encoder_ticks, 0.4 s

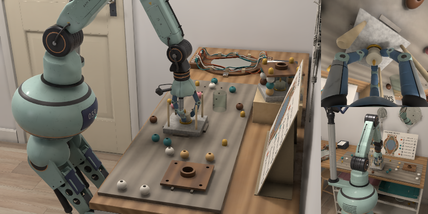R joints 2 30 115 7 24 -98, 442 -4 842, 6 4 -100, 0 100 4, 32, tips 0 -25 146, 20 11 145, -20 12 145. Torso joints 268. Base. Camera 832 -1617 1640, -26 87 -42, 96 27 -3
2069,2390,3351,2127,2317,932,32,0,-25,146,20,11,145,-20,12,145,268,0,0,2048

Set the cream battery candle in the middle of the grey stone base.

2055,2409,3317,2055,2367,1011,17,0,-13,141,4,2,137,-4,3,137,268,0,0,2048
